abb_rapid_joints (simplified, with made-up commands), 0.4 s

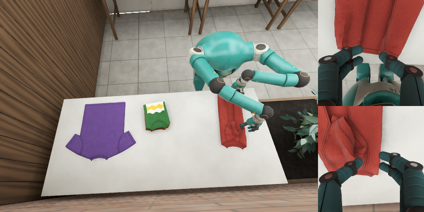R joints 134 21 -94 52 107 -84 -24, 604 69 886, 9 -4 -99, 14 99 -3, 29, tips 0 -24 146, 12 23 146, -12 23 147. L joints 123 53 -73 135 105 -85 -162, 311 51 880, -4 -2 -100, -1 -100 2, 29, tips 0 24 146, 12 -23 146, -12 -23 147. Torso joints 356. Base. Camera 904 -509 1963, -43 -1 -90, 6 100 -4
T_ROB_R: MoveAbsJ [134.3,20.9,-94.2,52.4,107.3,-83.9,-24.2], v10, fine, tool0;
T_ROB_R: g_MoveTo 29.4;
T_ROB_R: Set_thumb [0.0,-24.0,145.7];
T_ROB_R: Set_index [11.5,22.5,146.4];
T_ROB_R: Set_middle [-11.5,22.6,146.6];
T_ROB_L: MoveAbsJ [123.2,53.5,-72.9,134.7,104.7,-84.9,-162.2], v10, fine, tool0;
T_ROB_L: g_MoveTo 29.3;
T_ROB_L: Set_thumb [0.0,23.7,145.7];
T_ROB_L: Set_index [11.5,-22.8,146.5];
T_ROB_L: Set_middle [-11.5,-22.7,146.9];
Set_torso [355.6];
Set_base [0.0,0.0,0.0];

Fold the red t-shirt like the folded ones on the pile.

T_ROB_R: MoveAbsJ [134.1,21.0,-94.2,52.2,107.3,-83.8,-24.5], v100, fine, tool0;
T_ROB_R: g_MoveTo 29.6;
T_ROB_R: Set_thumb [0.0,-23.3,145.7];
T_ROB_R: Set_index [11.5,22.4,146.4];
T_ROB_R: Set_middle [-11.5,22.3,146.5];
T_ROB_L: MoveAbsJ [123.2,53.1,-73.0,134.3,104.6,-84.9,-162.3], v100, fine, tool0;
T_ROB_L: g_MoveTo 29.4;
T_ROB_L: Set_thumb [0.0,23.3,145.6];
T_ROB_L: Set_index [11.5,-22.9,146.4];
T_ROB_L: Set_middle [-11.5,-22.4,146.8];
Set_base [-15.5,27.5,0.0];
